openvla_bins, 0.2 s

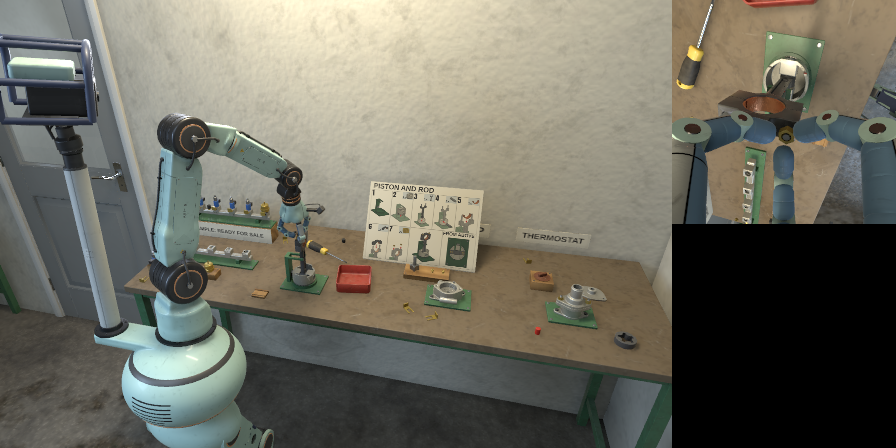R -126 44 1553, 9 78 62, -60 54 -59, 17, tips 0 -16 132, 15 9 133, -14 8 132. Base. Camera 996, -3 -87 -49

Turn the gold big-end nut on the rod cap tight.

129 130 128 138 128 124 29 128 128 128 128 128 128 128 128 128 128 128 128
